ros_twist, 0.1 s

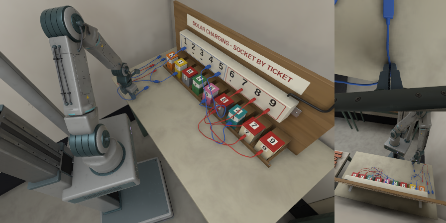R 212 378 15, 4 3 -100, 59 -81 0, 2. Base. Camera 314 -368 784, 7 60 -80, 96 -25 -10

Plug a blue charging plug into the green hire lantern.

twist: {linear: {x: -0.001, y: 0.001, z: -0.003}, angular: {x: 0.00, y: 0.00, z: 0.00}}
gripper: {position: 0.000}
cmd_vel: {linear: {x: 0.000, y: 0.000}, angular: {z: 0.00}}
